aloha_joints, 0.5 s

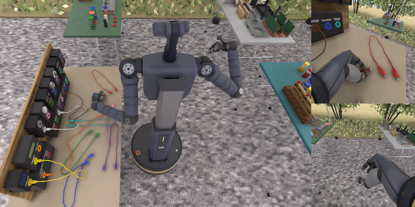R joints -19 51 46 128 74 -80 41, 407 -397 1117, 18 50 -85, 94 -34 0, 13, tips 15 27 124, 16 67 126, 6 43 74, -10 40 66, -22 39 60. L joints -35 -3 56 101 82 -50 -15, 228 470 801, 55 -44 -71, -62 -78 0, 2, tips 16 -34 124, 16 -58 126, 6 -45 64, -10 -41 56, -22 -41 52. Torso joints 782. Base. Camera -717 177 2057, 56 -9 -82, -8 -100 6
[-0.615, -0.052, 0.972, 1.769, 1.425, -0.865, -0.267, 0.02, 0.016, -0.034, 0.124, 0.016, -0.058, 0.126, 0.006, -0.045, 0.064, -0.010, -0.041, 0.056, -0.022, -0.041, 0.052, -0.339, 0.887, 0.810, 2.239, 1.289, -1.395, 0.715, 0.14, 0.015, 0.027, 0.124, 0.016, 0.067, 0.126, 0.006, 0.043, 0.074, -0.010, 0.040, 0.066, -0.022, 0.039, 0.060, 0.782, 0.000, 0.000, 0.000]

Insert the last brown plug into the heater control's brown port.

[-0.739, -0.029, 0.929, 2.151, 0.983, -0.771, 0.520, 0.00, 0.017, -0.044, 0.121, 0.018, -0.048, 0.123, 0.006, -0.045, 0.063, -0.010, -0.043, 0.055, -0.022, -0.042, 0.051, -0.338, 0.888, 0.807, 2.238, 1.287, -1.394, 0.715, 0.13, 0.015, 0.027, 0.124, 0.016, 0.067, 0.125, 0.006, 0.043, 0.074, -0.010, 0.040, 0.066, -0.021, 0.039, 0.060, 0.782, 0.000, 0.000, 0.000]
